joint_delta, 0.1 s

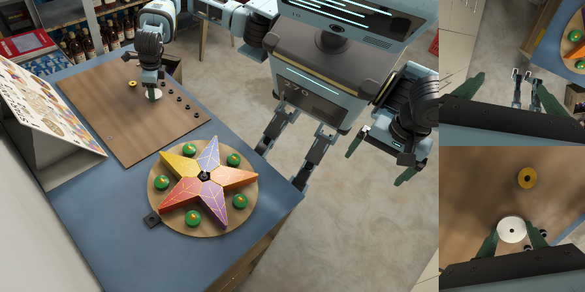R joints 124 92 -93 120 -91 89 -98, 380 -469 22, 0 0 -100, -81 -59 0, 56. L joints 157 57 -90 122 -58 104 -111, 377 251 238, 0 0 -100, 0 -100 0, 110. Torso joints 326. Base. Camera 934 151 784, -53 -30 -79, -59 80 9

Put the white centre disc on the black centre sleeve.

R508500514500511520500490 B500500500
